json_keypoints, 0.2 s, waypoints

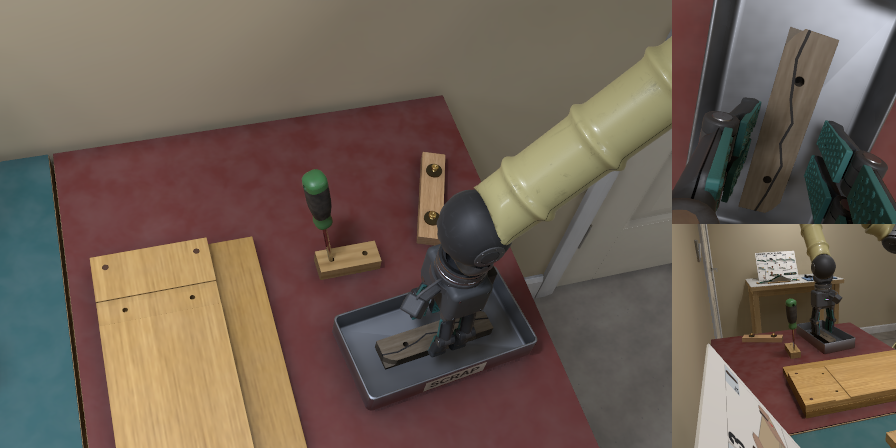R 571 -219 50, 1 0 -100, 95 -30 1, 48. Base. Camera 274 316 1099, 39 -41 -82, -64 -77 8
{"arm": {"points": [569.7, -219.6, 170.4, 538.3, -209.3, 50.2, 602.8, -229.7, 50.6]}, "base": [0.0, 0.0, 0.000]}

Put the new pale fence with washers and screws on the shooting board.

{"arm": {"points": [582.5, -231.8, 193.6, 547.4, -223.3, 73.4, 619.1, -240.0, 73.8]}}
